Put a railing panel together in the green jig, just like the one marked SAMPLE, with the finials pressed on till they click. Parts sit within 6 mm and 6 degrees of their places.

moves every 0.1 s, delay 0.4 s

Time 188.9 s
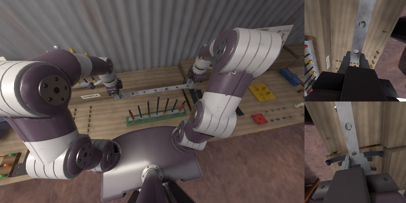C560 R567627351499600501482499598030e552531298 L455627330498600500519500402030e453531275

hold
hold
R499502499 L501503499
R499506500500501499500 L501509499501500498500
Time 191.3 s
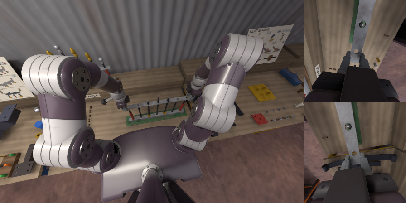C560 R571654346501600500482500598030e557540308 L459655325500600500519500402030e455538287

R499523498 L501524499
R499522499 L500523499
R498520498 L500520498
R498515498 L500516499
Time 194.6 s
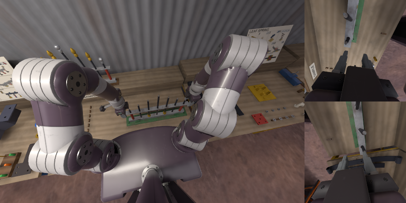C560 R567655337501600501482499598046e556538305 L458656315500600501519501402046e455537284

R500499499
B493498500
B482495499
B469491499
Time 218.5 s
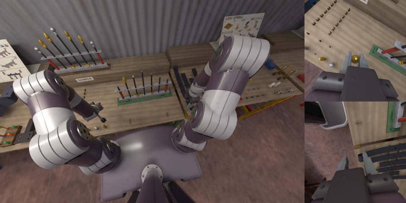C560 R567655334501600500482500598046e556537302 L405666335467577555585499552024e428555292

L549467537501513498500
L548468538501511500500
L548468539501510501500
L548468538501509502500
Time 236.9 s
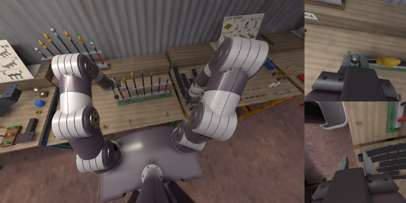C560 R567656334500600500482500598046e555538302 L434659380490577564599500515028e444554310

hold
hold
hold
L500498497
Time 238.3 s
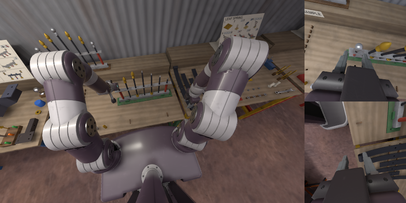C560 R567656334500600500482500598046e555538303 L432652366488577563598501518045e444545301

L472536454500487500500
L471536455500486500503
L471536455500484501500
L471537454500484501500
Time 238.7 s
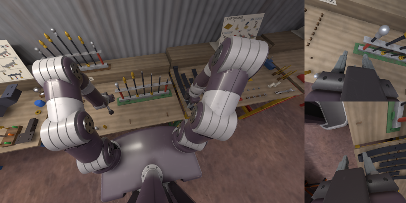C560 R567656334500600500482500598046e556538302 L422666349480577561595500531048e436553304

L472536453500483501500
L472536453500482501500
L473535455500482501500
L474533457500482500500
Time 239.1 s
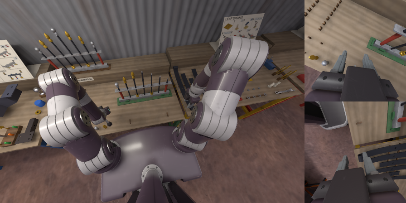C560 R567656334500600500482500598046e556538302 L410681330469577556587500549051e423568307

L480525465500485500500
L486517475500489501500
L493508487
L498503495499498500500
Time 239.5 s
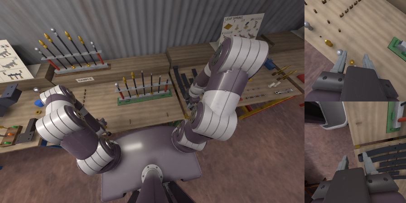C560 R567656334500600500482500598046e556538302 L398697312456577547573500569051e409588302

hold
hold
Re498503495 L494506504
L488514509
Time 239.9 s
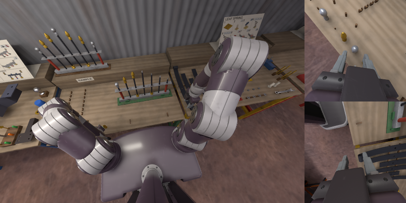C560 R567656334500600500482500598046e556538303 L392705302449576540561500579051e402597295

L484521512
L484522512
L487518509
L492512505
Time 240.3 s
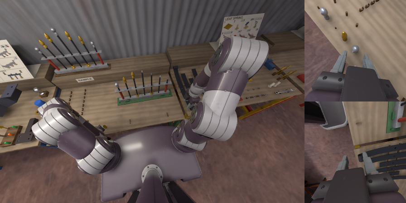C560 R567655334501600500482500598046e555538302 L391705302449577539560500580051e401597295

L496505502
hold
hold
L501499500500500500460
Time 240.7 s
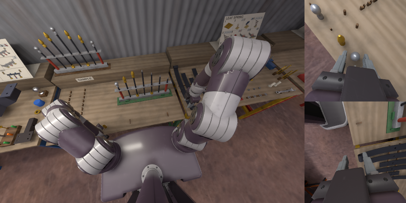C560 R567654334501600500482500598046e555537301 L385714307449577539560500580051e400603296

L501499500500500500460
L500499499501500500464
L500499499
hold
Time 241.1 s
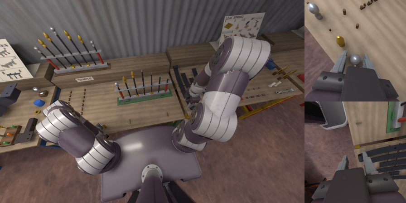C560 R567654334501600500482500598046e555537301 L384715307449577539560500580051e399604296

hold
hold
hold
L501500500
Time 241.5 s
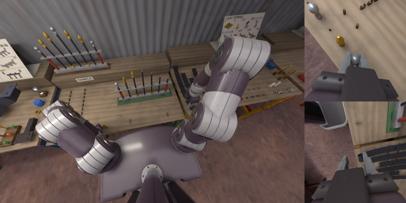C560 R567654334501600500482500598046e555537301 L384715307449577539560500580028e399604296

hold
L501500500500500500500
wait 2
L501494499
L501487499
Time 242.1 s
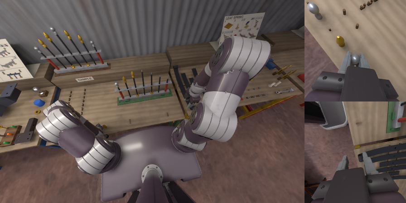C560 R567654334501600500482500598046e555537301 L384715308449577539560500580028e399604296

L500477500
L501468500
L500459500
L500454499
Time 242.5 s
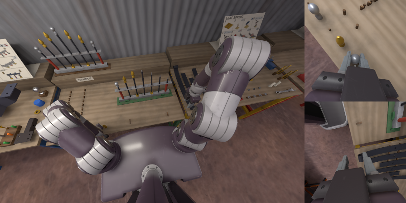C560 R567654334501600500482500598046e555537301 L384714307449577539560500580028e400604296

L501453500
L502452501500501501500
L508452505500503500500
L514451508500505500500
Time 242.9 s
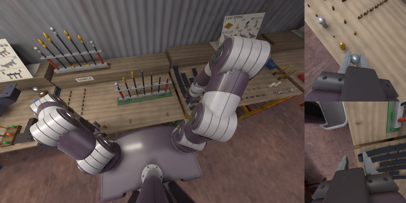C560 R567655334501600500482500598046e555537301 L384699307449577539560500580028e401591295

L521452512500508500500
L527452515501510500500
L532453517501513500500
L536453519501515500500e547456476
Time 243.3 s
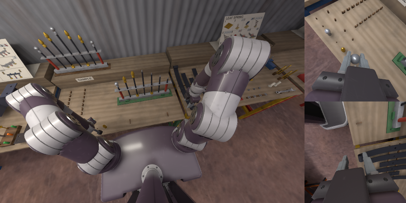C560 R567654334501600500482500598046e555537301 L386682308450577539562500579028e407569292

L539454521500516500500e552460465
L543455523500517499500e550465460
L547457525501519499500
L550460527501521499500
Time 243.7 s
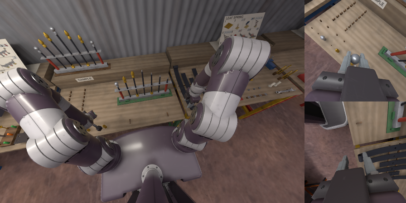C560 R567655334501600500482500598046e555537301 L398660315457577547574500567028e422549287

L552466529500522499500
L555471532500523499500
L558477534501523499500
L560483535501523499500
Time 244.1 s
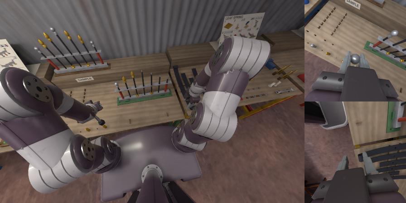C560 R567655334501600500482500598046e555537302 L416642325470577557588500547028e442534272

L562488535501522499500
L562492535501520499500
L562496535501518499500
L562499536501517499500
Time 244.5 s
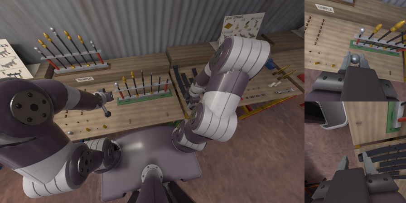C560 R567655334501600500482500598046e555537302 L439631338489577563598500517028e450529264

L561503535500516499500
L560505534501514499500
L559507534501512500500
L559509533501511500500
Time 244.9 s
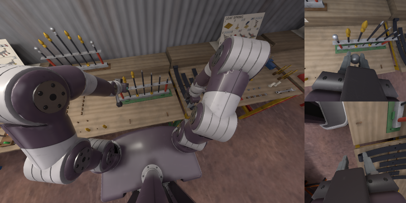C560 R567655334501600500482500598046e555537301 L463629353506577563600500490028e454530272

L559510533501511499500
L559510533501510499500
L558510534501509499500
L557510533501508499500
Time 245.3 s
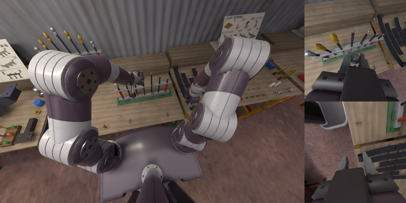C560 R567655334501600500482500598046e555537301 L487633368518577561596500472028e462535286

L557510532502507500500
L555511532502506500500
Re500500502 L550514529501505499500e525546521
L542517525501505499500
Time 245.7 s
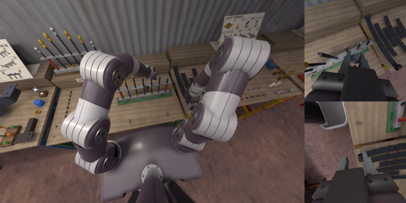C560 R566655334501600500482500598046e555537301 L511638383526578557591500459028e472546300

L527520516
L513519507
L504513501501501499500
hold
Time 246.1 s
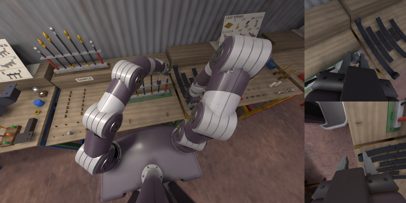C560 R566654334501600500482500598046e555536301 L532643396530578555588500452028e484561310

hold
hold
hold
hold
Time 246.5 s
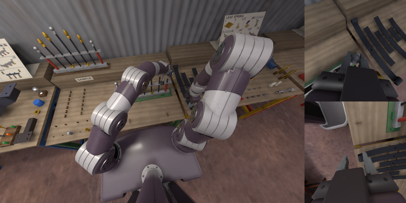C560 R566654334500600500482500598046e555536301 L538650399532577555586500450028e488572314

hold
L498498498
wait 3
L500500499
L501502500
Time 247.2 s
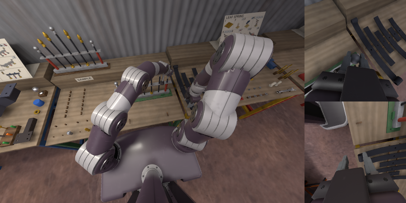C560 R566654334500600500482500598046e555536301 L538650399532577555586500449028e488572315

L501503500
L500504499
L499504499
L499504499
L499504499
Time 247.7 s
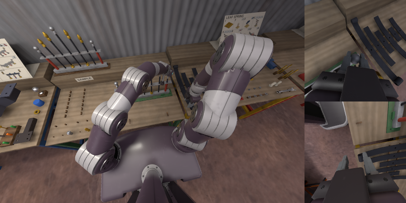C560 R566654334500600500482500598046e555536301 L538651400532577555586500449028e488573315

L499504498
L499504498
L499504499
L499503499
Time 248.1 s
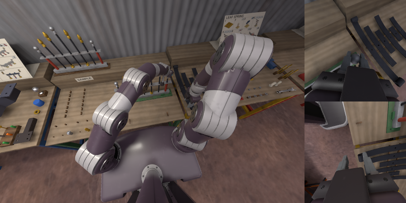C560 R566654334500600500482500598046e555536301 L538654400532577555586500449028e489575315

L499503499
L499504499
L499504499
L499507498
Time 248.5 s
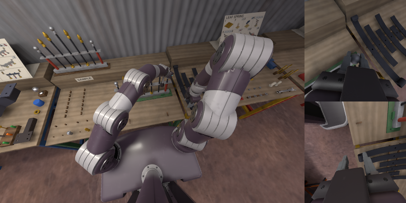C560 R566654334500600500482500598046e555536301 L538656400532577555586500449028e489576316

L499509498
L499511498
L499514498
L499515498
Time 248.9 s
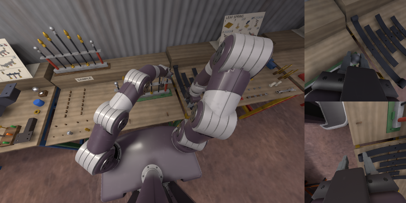C560 R566654334500600500482500598046e555536302 L538657400532576556586500449028e489577317

L498518497
L498520497
L499500501499500500500
hold
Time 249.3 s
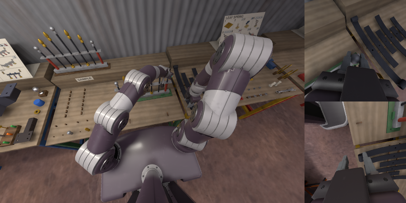C560 R567654335500600500482500598046e555536302 L539657401533575557586500449028e490578317

L500499502500500500500
hold
hold
L499499498
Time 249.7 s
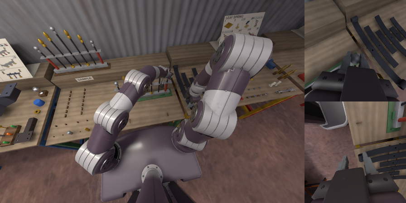C560 R566654334500600500482500598046e555536302 L538657401533575557586500450028e489578317

L499499499500500500518
hold
L499499499
hold
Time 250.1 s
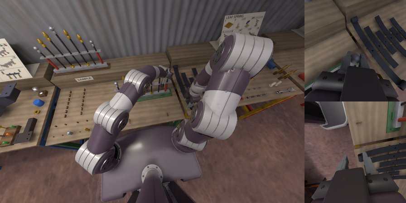C560 R566653334500600500482500598046e555536301 L539657401533575557586500450028e489578316

hold
hold
L496488493
L492477487
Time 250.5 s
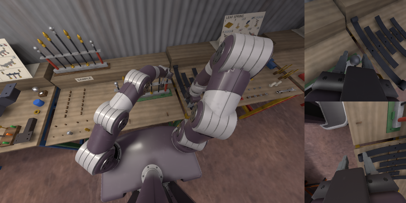C560 R566654334500600500482500598046e555536301 L539657401533575557586500450046e489578316

L486467480
L480466475499499501500
L473476472499498501500
L468492472499497501500
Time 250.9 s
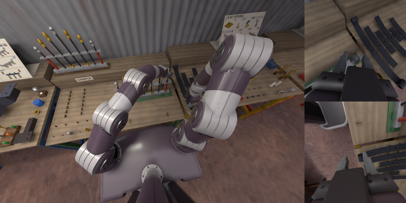C560 R566654334500600500482500598046e555536301 L538654399533575557586500450046e489576315

L464507473498496501500
L461515473498496501500
L458519471498495501500
L455521468498493501500
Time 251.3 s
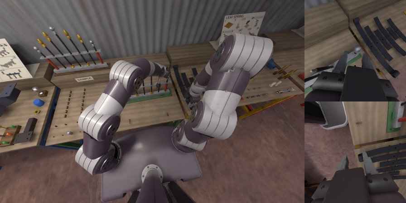C560 R566654334500600500482500598046e555536301 L529644389532575558587501451046e483560308

L452522466498493501500
L449523466498492501500
L459520473498494501500
L479510486
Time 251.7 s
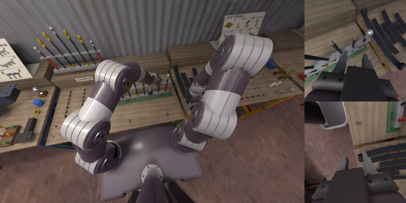C560 R566654334500600500482500598046e555536301 L512650378528577558590500457046e476555302

L494503496
L496501496499498500500
L492503494
L489504492500498500500
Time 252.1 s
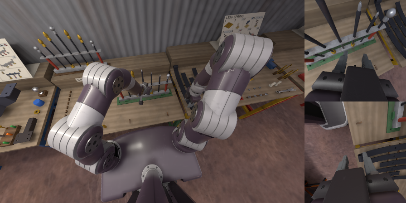C560 R567654334500600500482500598046e555536302 L495658366522578558594500465046e470554299

L488504492500498500500
L488504492500498500500
L490505491499498500500
L492505491
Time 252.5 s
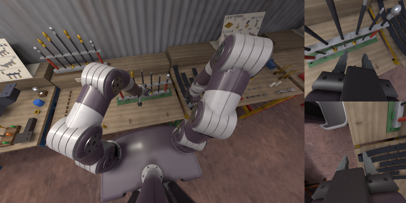C560 R566654334500600500482500598046e555536302 L493660364521579558594499466046e469554299

L490504492500498500500
L488504492500498500500
L483506489499497501500
L469514480499493501500
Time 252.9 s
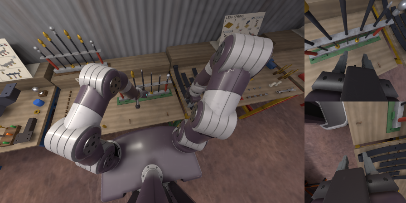C560 R567654334500600500482500598046e555536302 L489662361519579558595499469046e468554298

L456521470499490500500
L450524465498488500500
L449524465498487501500
L449524465498485501500
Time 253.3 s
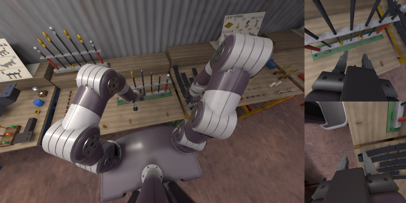C560 R566654334500600500482500598046e555536302 L484664358517580558596499472046e466554298

L449524465498483501503
L449524465498482501500
L448524465498481501500
L448524464498479500500
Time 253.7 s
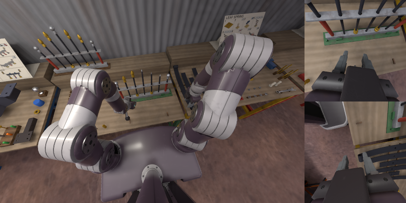C560 R567654334500600500482500598046e555536302 L465673345508581558599499488046e459558300

L448524464498477500500
Re500500501 L448524463498476501500e472522472
Re500500502 L448523463498475501500e472521470
L451521464498475500500
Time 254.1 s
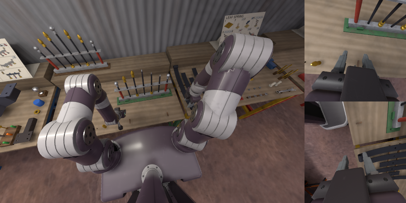C560 R567654334500600500482500598046e555536302 L441685329492583555599499516049e447567302

L456520467498477500500
L465516475498482500500e472516495
L476511482498487500500e479511500
L488505490499493501500
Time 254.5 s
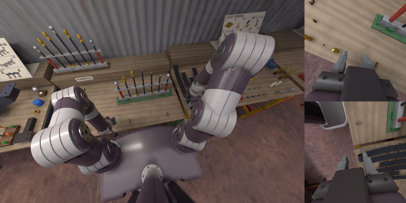C560 R567653335500600500482500598046e555535302 L420694314475584547587499548049e432576295

L496501496
hold
hold
hold
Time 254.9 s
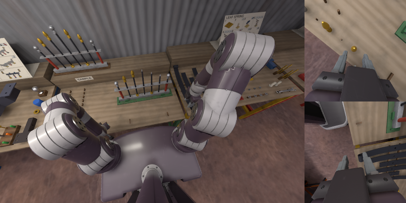C560 R567653334500600500482500598046e556535302 L407700305466586539574499567049e420583292

hold
L500500500
hold
hold
Re502496507 L497508505
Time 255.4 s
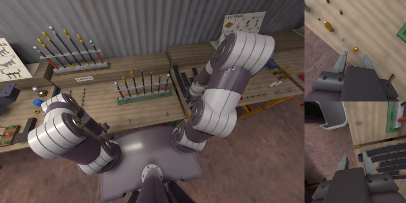C560 R567653334501600500482500598046e556535302 L407700305464585538574500568049e419583292

L492518509
L489526512
L489528512
L491522509
L494514505
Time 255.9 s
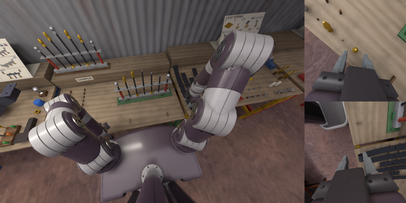C560 R567654334500600500482500598046e556536303 L406704307464585538574500568049e419586293

L498507502
hold
hold
L500499499500500500460
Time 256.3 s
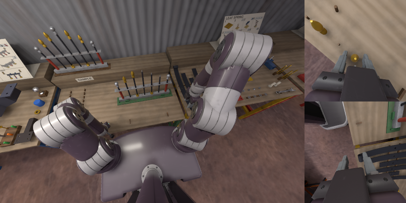C560 R567655334501600500482500598046e556536304 L402715311464585538574500568049e417597295

L500499499500500500460
L500499500500500500463
L500499500
hold
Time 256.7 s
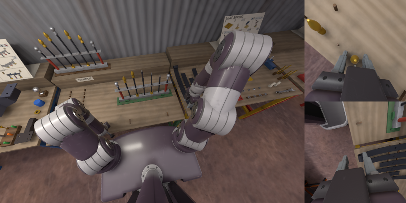C560 R567655334500600500482500598046e556536304 L401716311464585538574500568049e416599296

hold
hold
hold
L500498499
hold
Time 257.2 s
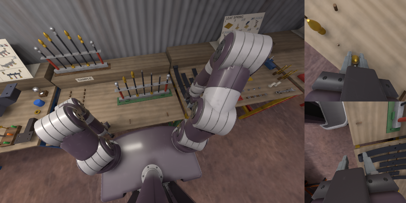C560 R567654334501600500482500598046e556536304 L401716311465585538574500568024e416599296

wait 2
L500494499
L501487499
L502476499
L503466501500501500500
L510457504500504500500
